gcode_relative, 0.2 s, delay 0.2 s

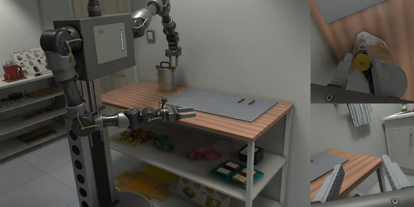R 476 137 932, 80 61 0, 61 -80 0, 64. L -7 809 998, 0 0 -100, -66 -75 0, 33. Base. Camera 1097 -1074 1438, -54 78 -32, 83 55 -7

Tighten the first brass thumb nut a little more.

T2 G91 G1 X0.7 Y-6.7 Z15.7 A0.0 B0.0 C1.9 S33.4
